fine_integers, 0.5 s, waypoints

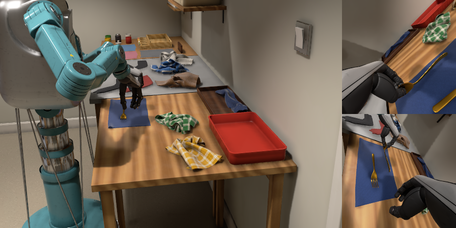R 319 -187 99, -15 -11 -98, 79 58 -19, 26, tips 15 27 125, 21 67 126, 4 67 125. L 374 98 62, 6 0 -100, -99 8 -6, 0, tips 16 -38 123, 21 -51 125, 4 -49 124. Base. Camera 225 -1583 603, 17 92 -37, 98 -19 -3
31883,-18659,9890,-13735,-27185,2562,2551,1545,2668,12466,2111,6724,12575,373,6714,12498,37412,9772,6208,-20987,22829,-652,0,1556,-3797,12286,2115,-5137,12477,378,-4919,12450,0,0,0

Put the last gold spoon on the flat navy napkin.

31874,-18653,9898,-13737,-27187,2563,2581,1559,2582,12441,2108,6749,12572,376,6721,12494,34217,9780,4560,-21144,22899,-439,0,1581,-5621,11508,1990,-3933,11947,452,-4292,12119,-1,-10,-3
